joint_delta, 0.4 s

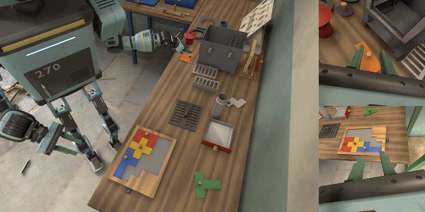R joints 9 10 -10 142 -148 80 -20, 374 -109 215, 57 58 -59, 71 -70 0, 37. L joints -13 10 67 99 -160 41 15, 70 772 77, 26 76 -59, 94 -33 -1, 37. Torso joints 469. Base. Camera 836 -54 940, -47 36 -80, 60 80 0

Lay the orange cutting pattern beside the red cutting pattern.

L531511488431480454489500 B500500500
